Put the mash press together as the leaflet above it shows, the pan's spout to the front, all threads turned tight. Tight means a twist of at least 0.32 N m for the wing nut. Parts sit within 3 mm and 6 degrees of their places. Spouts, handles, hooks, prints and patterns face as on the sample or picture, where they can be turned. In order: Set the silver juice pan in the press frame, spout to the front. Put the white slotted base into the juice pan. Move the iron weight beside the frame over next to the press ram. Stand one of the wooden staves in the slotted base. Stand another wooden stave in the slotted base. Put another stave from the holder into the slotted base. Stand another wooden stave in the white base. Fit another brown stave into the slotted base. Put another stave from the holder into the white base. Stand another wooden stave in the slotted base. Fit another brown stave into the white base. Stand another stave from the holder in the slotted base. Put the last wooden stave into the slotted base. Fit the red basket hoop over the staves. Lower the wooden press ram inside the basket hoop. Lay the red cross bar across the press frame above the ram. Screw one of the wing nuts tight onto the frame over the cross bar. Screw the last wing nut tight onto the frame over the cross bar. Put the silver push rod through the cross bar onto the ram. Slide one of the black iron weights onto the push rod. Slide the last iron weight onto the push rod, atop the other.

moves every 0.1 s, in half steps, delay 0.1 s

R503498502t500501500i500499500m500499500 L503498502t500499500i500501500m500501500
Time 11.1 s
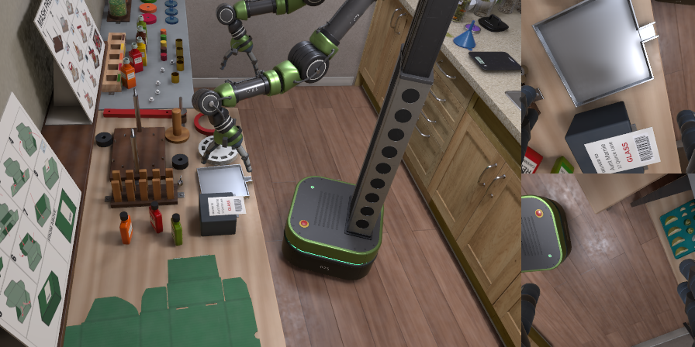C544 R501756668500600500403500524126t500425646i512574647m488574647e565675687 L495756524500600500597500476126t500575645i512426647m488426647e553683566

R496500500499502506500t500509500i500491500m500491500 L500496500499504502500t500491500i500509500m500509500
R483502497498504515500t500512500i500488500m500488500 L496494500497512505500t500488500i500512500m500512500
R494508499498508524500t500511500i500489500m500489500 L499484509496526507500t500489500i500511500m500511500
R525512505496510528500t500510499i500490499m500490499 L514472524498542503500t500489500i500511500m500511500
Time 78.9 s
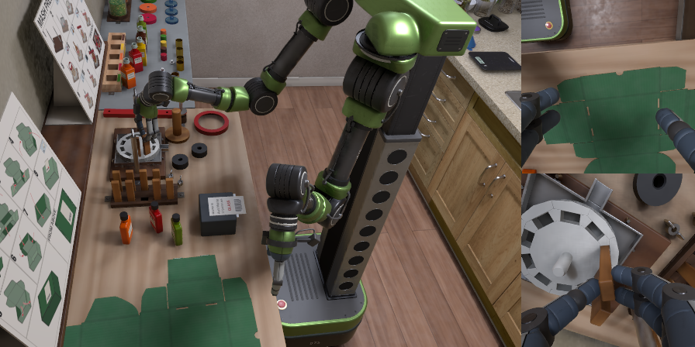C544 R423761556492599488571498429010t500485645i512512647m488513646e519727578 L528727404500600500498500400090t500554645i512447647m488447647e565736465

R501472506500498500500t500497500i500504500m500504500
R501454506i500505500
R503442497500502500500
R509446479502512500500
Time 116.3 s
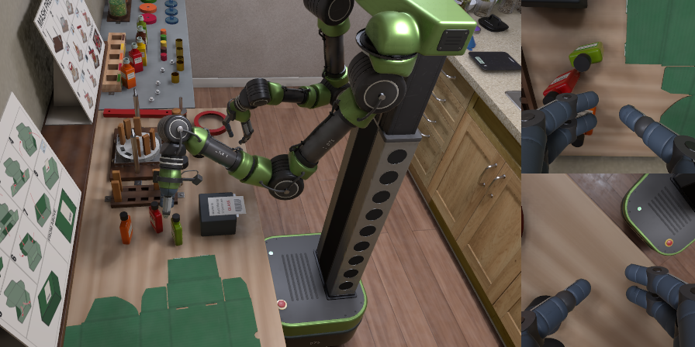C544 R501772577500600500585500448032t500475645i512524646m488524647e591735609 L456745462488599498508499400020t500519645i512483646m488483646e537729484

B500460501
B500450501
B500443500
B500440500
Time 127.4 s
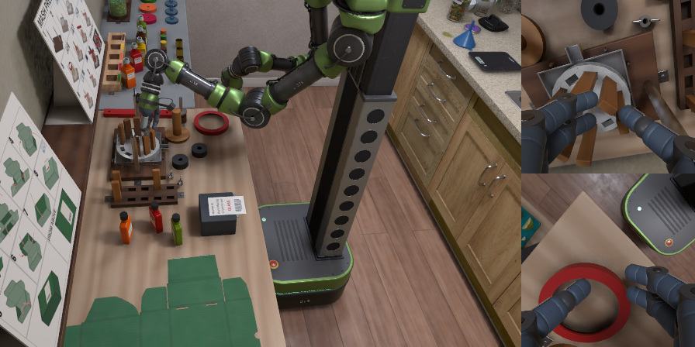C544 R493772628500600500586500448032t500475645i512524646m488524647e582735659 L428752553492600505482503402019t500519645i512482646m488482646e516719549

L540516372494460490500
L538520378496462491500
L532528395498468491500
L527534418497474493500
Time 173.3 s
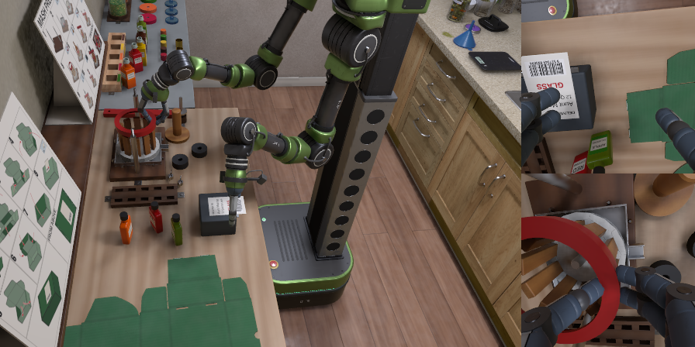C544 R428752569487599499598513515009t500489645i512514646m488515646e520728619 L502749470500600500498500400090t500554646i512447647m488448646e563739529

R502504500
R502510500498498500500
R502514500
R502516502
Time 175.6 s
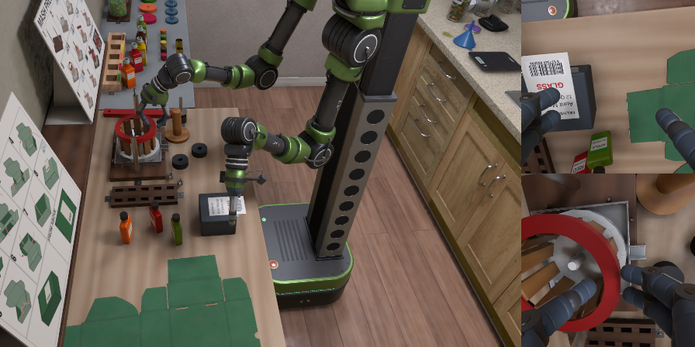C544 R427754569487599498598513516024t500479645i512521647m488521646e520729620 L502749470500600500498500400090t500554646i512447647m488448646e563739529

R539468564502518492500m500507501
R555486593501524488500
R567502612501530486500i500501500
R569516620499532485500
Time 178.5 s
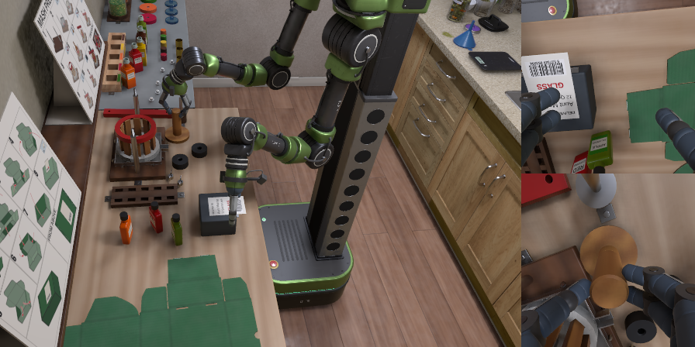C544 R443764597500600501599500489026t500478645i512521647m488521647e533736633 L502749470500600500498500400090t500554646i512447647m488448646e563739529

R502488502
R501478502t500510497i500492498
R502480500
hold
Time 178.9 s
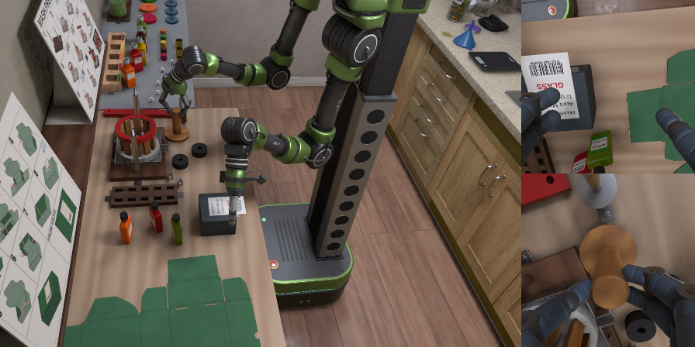C544 R443762597500600501599500489025t500478645i512521646m488520647e533736633 L502749470500600500498500400090t500554646i512447647m488448646e563739529

R502494500t500511497i500491498m500490497
Rt500513496i500489497m500488497
Rt500514495i500488496m500487496
Rt500515495
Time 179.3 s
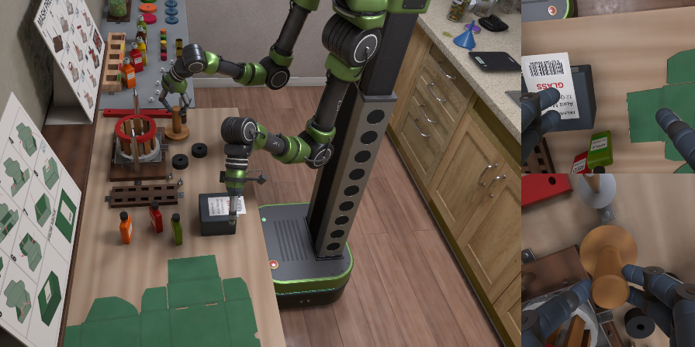C544 R443761597500600501599500489025t500479645i512521646m488520647e533736632 L502749470500600500498500400090t500554646i512447647m488448646e563739529

R500480500i500488496
R495452497
R490416491
R483386486
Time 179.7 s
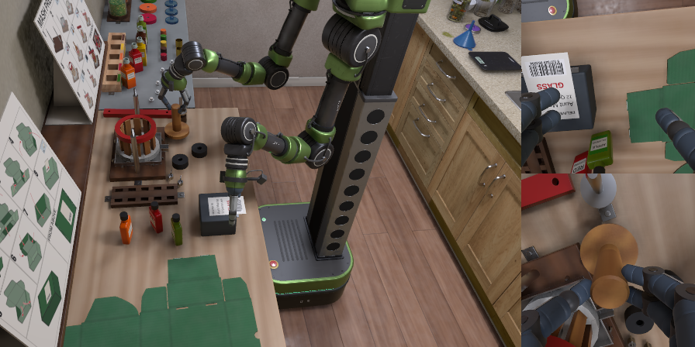C544 R443757597500600500599500489024t500479645i512521646m488520647e532736632 L502749470500600500498500400090t500554646i512447647m488448646e563739529

R476370480500500498500
R471362475502502499500
R464370469
R456386459
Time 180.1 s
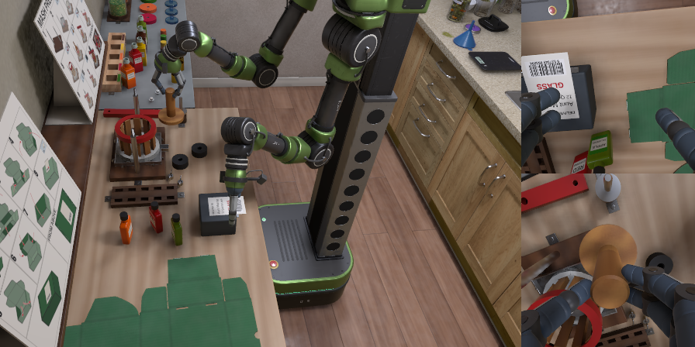C544 R439737593500600501599500488024t500479645i512521646m488520647e521731626 L502749470500600500498500400090t500554646i512447647m488448646e563739529

R445412444
R430442429498498500500
R419470414
R411494404496498501500
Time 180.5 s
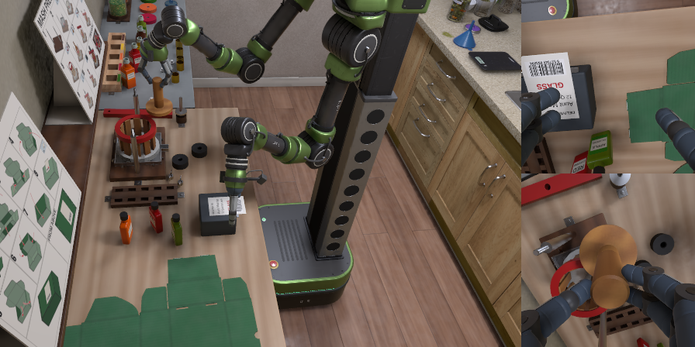C544 R429723583501600501599499489024t500479645i512521646m488520647e507721616 L502749470500600500498500400090t500554646i512447647m488448646e563739529

R416514409
R429530424
R451532448
R474522471
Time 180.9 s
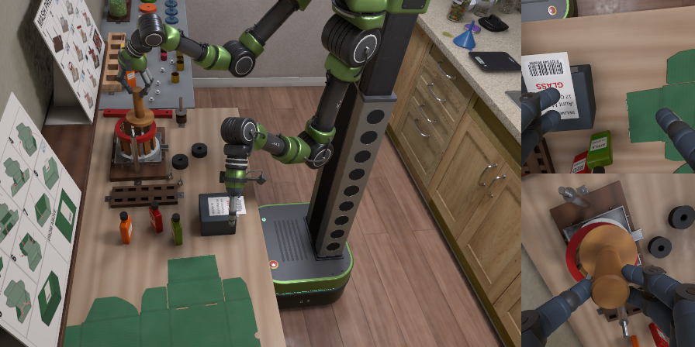C544 R415725569501600500599499489024t500479645i512521646m488520647e498710608 L501749470500600500498500400090t500554646i512447647m488448646e563739529

R490510490
hold
R502500502498500502500
hold
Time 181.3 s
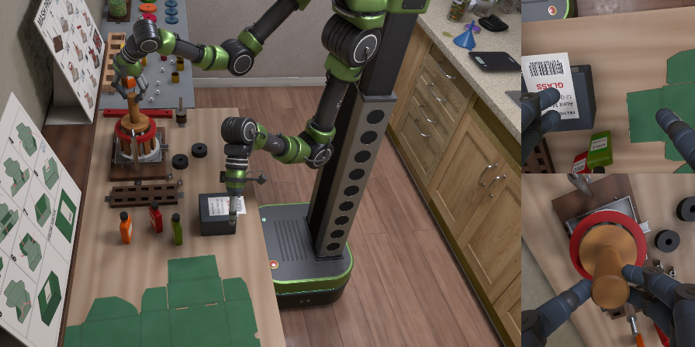C544 R413728566501600500599499489024t500479645i512521646m488520647e497707607 L502749470500600500498500400090t500554646i512447647m488448646e563739529

hold
R502506502500498500500
R501512502
R501516502
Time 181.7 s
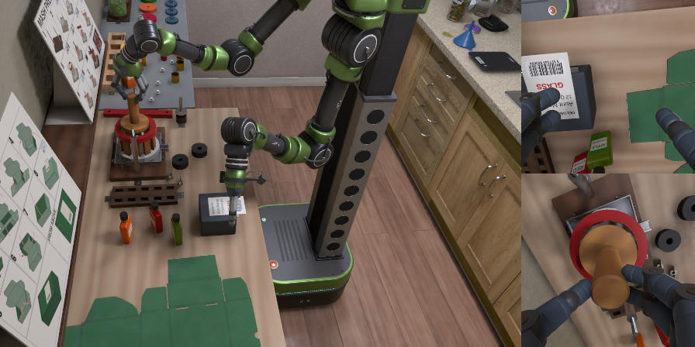C544 R413728566500600499599500490024t500479645i512521646m488520647e497708607 L502749470500600500498500400090t500554646i512447647m488448646e563739529

R501520502
R501534502
R501552502
R501566502
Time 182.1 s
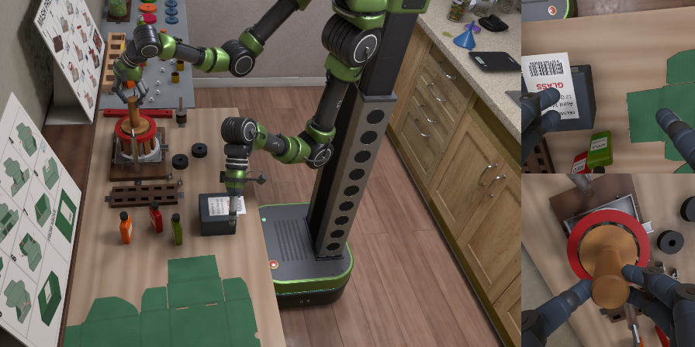C544 R412733566500600500600499490024t500479645i512521646m488520647e498709608 L502749470500600500498500400090t500554646i512447647m488448646e563739529

R501572502
R501572502
R501568502
R503558503
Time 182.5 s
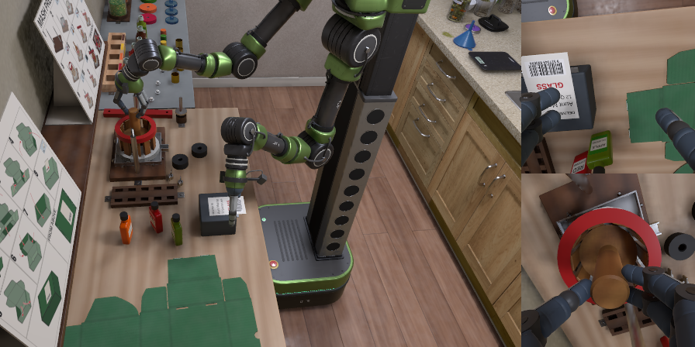C544 R412745566501600500600499490024t500479645i512521646m488520647e500712609 L502749470500600500498500400090t500554646i512447647m488448646e563739529

R503544503
hold
R501510502
hold
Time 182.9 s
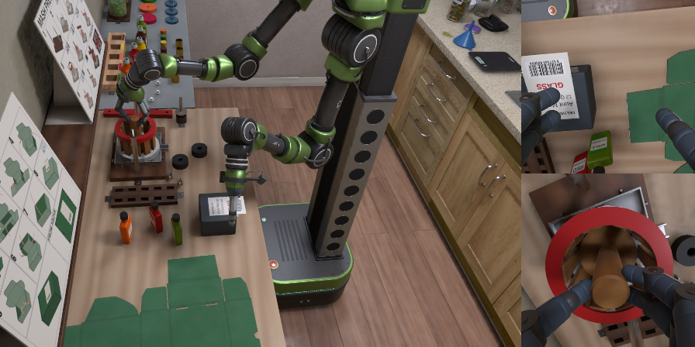C544 R412752566501600500599499490024t500479645i512521646m488520647e501714610 L502749470500600500498500400090t500554646i512447647m488448646e563739529

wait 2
Rt500508498i500494498m500493498
R502498502t500499500i500499500m500499500
Rt500498500i500501500m500502500
Rt500498500i500503500m500503500
R501496502t500497500i500504500m500504500
R501492502t500494500i500507500m500508500
R502472500500498498500t500495500m500506500
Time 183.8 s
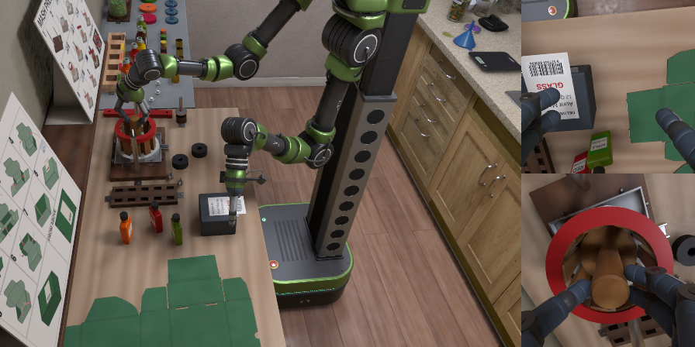C544 R412752566501600500599499490030t500476645i512523646m488523647e501714610 L502749470500600500498500400090t500554646i512447647m488448646e563739529

R500454498i500503500
R505442505498502500500i500501500
R515444516497510503500t500498500i500502500m500502500
R533462536494524507500
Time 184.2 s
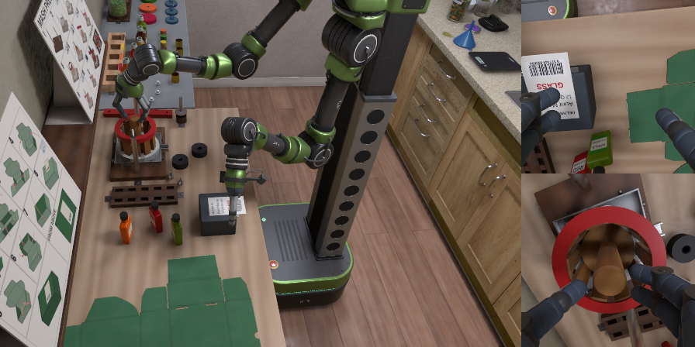C544 R412746566501600500600499490041t500471645i512528647m488529647e500712609 L502749470500600500498500400090t500554646i512447647m488448646e563739529

R551484555492538508500
R569514573489554512500
R579538586488566516500
R567554591489570514500
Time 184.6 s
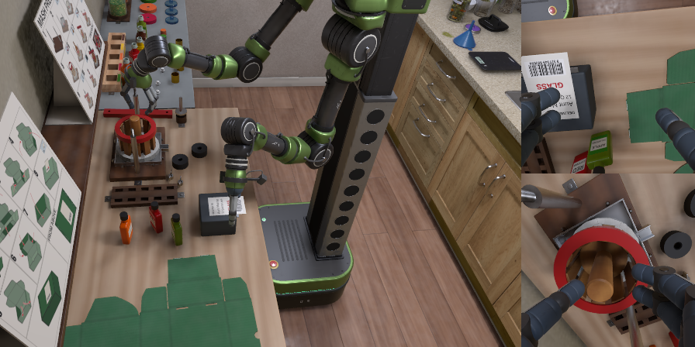C544 R419742573496600495596503472044t500469645i512530647m488530647e506719614 L502749470500600500498500400090t500554646i512447647m488448646e563739529

R542560594491568512500
R506566600490566508500
R474570605491564504500
R450572610489562504500
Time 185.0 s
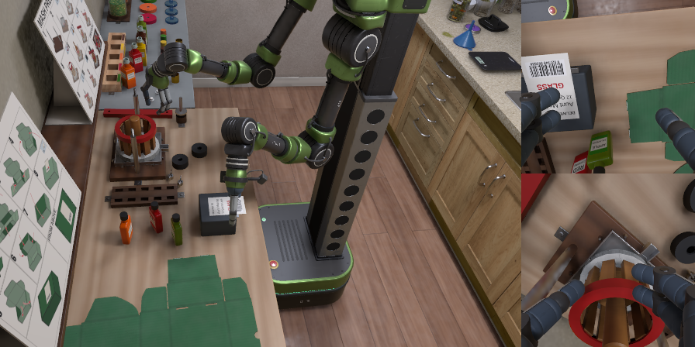C544 R427752588486599492578506438044t500469645i512530647m488530647e518728622 L502749470500600500498500400090t500554646i512447647m488448646e563739529

R438570609489562504500 L501498502
R434568608490562506500
R433566606492562506500
R432566601492562508500
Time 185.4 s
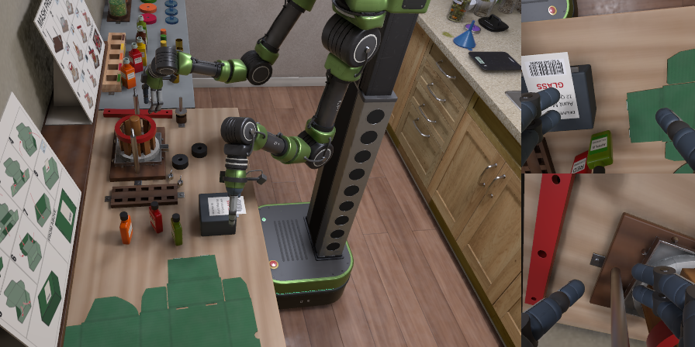C544 R417764605481598492551503414044t500469645i512530647m488530647e515728627 L501749470500600500498500400090t500554646i512447647m488448646e563739529

R431570595494560509500
R439570578494550509500
R452566559496538507500
R472546534499524506500
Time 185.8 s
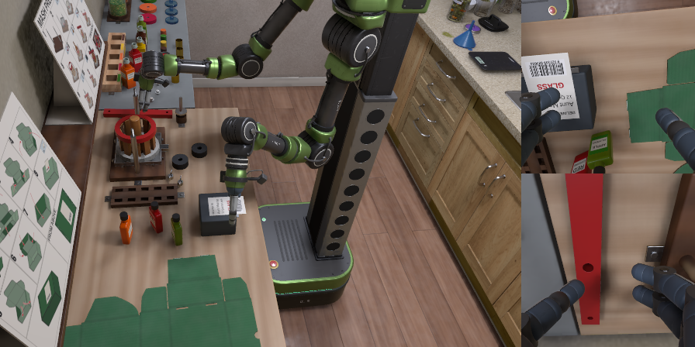C544 R405776621475597495519500402044t500469645i512530647m488530647e506724630 L502749470500600500498500400090t500554646i512447647m488448646e563739529

R488524516
hold
hold
hold
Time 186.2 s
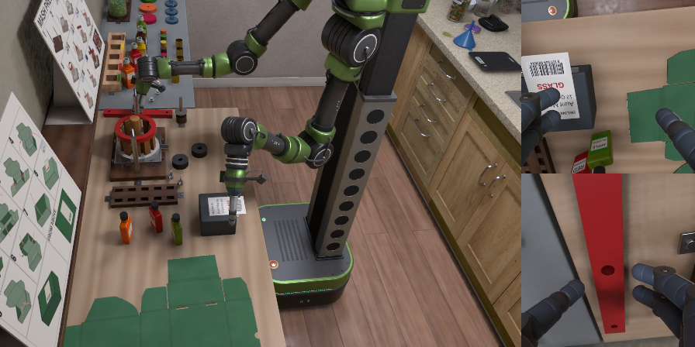C544 R401782625472596497509500400044t500469645i512530647m488530647e502721631 L502749470500600500498500400090t500554646i512447647m488448646e563739529

hold
hold
R502512500
R504526501
R504536501
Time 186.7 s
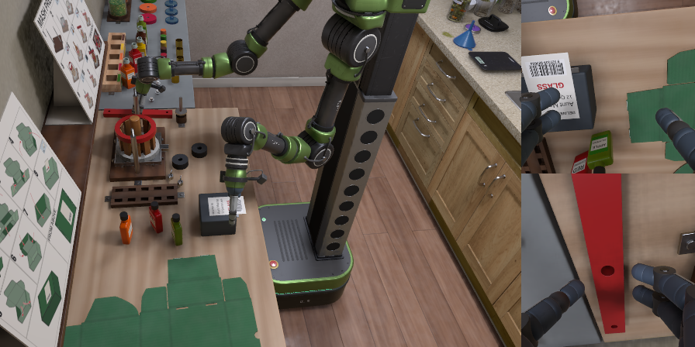C544 R401782625472596497509500400044t500469645i512530647m488530647e502721631 L502749470500600500498500400090t500554646i512447647m488448646e563739529

R504536501
R504526501
hold
hold
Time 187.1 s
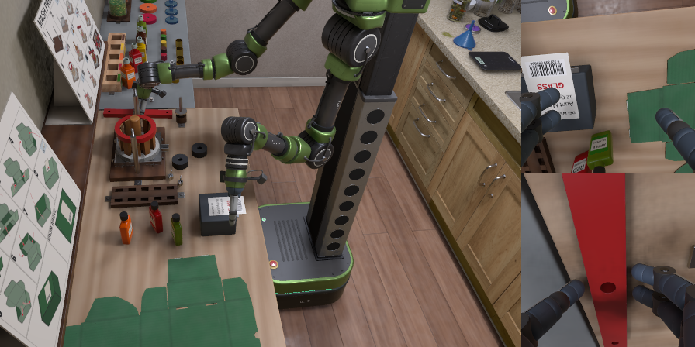C544 R402788625472596497509500400044t500469645i512530647m488530647e502721631 L502749470500600500498500400090t500554646i512447647m488448646e563739529

Rt500504500i500496500m500495499
Rm500494499
Rt500504500
Rt500504500i500496500m500496500
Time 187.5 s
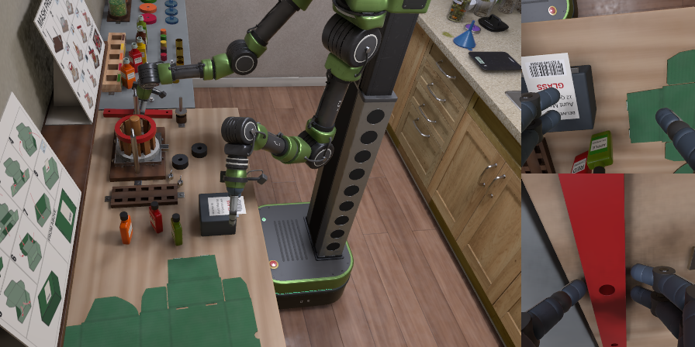C544 R402788625472596497509500400038t500472645i512529646m488526646e502721631 L502749470500600500498500400090t500554646i512447647m488448646e563739529

Rt500504500m500496500
Rt500499500i500496500m500496500
Rt500499500i500501500m500501500
Rt500509497i500494499m500494498
Rt500520493i500486497m500487496
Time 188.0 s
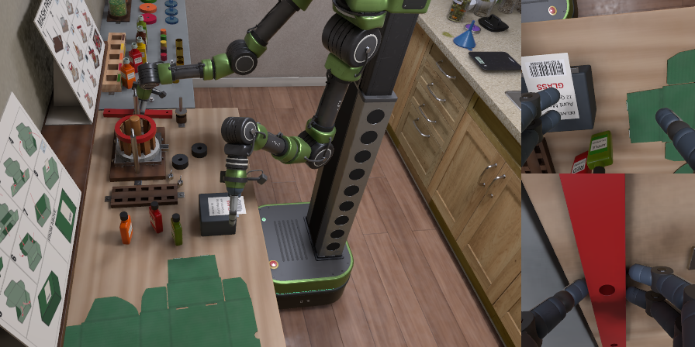C544 R402788625472596497509500400035t500474645i512528646m488523646e502721631 L502749470500600500498500400090t500554646i512447647m488448646e563739529

Rt500525490i500480495m500481494
R501498502i500484496m500479493
R502484502t500522491m500478492
R502470502
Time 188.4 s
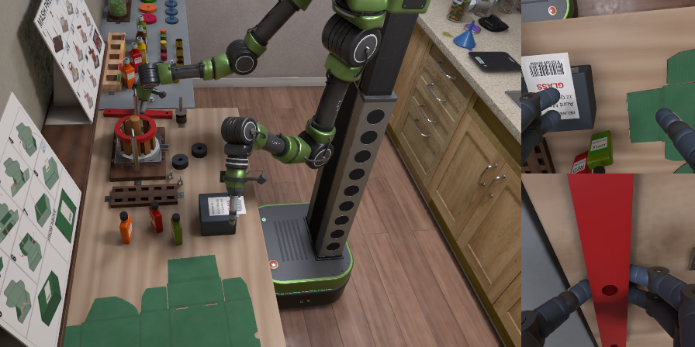C544 R402788625472596497509500400028t500479644i512524645m488523646e502721631 L502749470500600500498500400090t500554646i512447647m488448646e563739529

R502468502500500500500i500484495
hold
R504484501
hold
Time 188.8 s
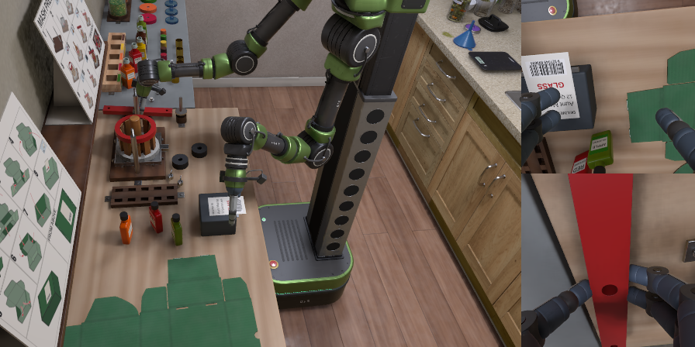C544 R402785625473596497509500400027t500479644i512524646m488523646e502721631 L502749471500600500498500400090t500554646i512447647m488448646e563739529

hold
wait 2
R503464495502486500500
R503432486502472500500
R501396476502454500500
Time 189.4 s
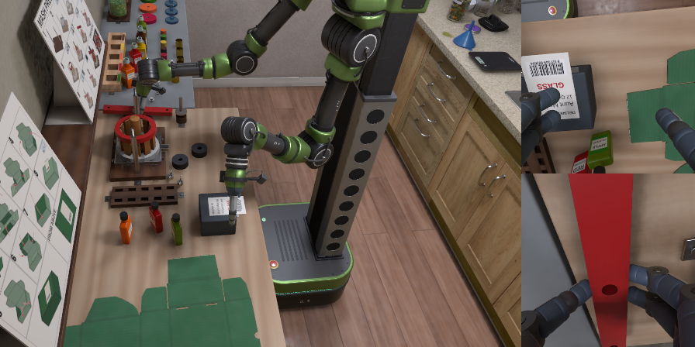C544 R402783625473596497510500401027t500479644i512524646m488523646e503722631 L502749471500600500498500400090t500554646i512447647m488448646e563739529

R499374467500444502500
R497362460500436502500
R495358458500434500500
R494356455500432500500
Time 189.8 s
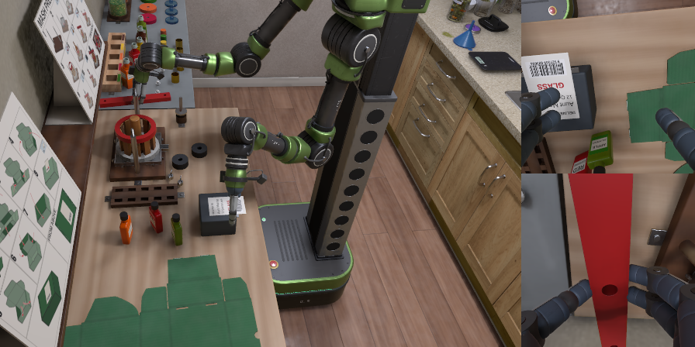C544 R402765620474596490538500408027t500479644i512524646m488523646e506724631 L502749471500600500498500400090t500554646i512447647m488448646e563739529

R492356453499432498500
R497364444499430498500
R501376433499428498500
R514402413498426500500
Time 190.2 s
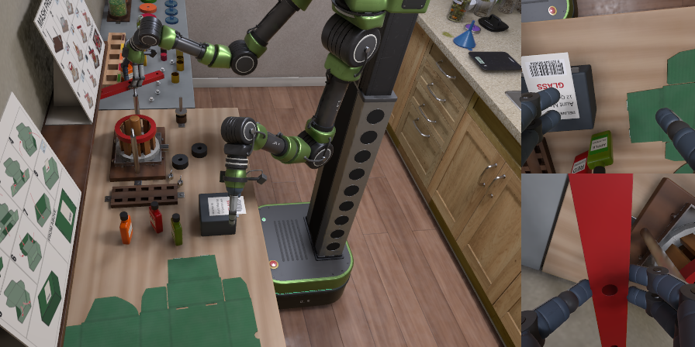C544 R400743611481596481570499429027t500479644i512524646m488523646e501720630 L502749470500600500498500400090t500554646i512447647m488448646e563739529

R526426397500426500500
R538452379500426500500
R545472369500424500500
R546486365500424500500
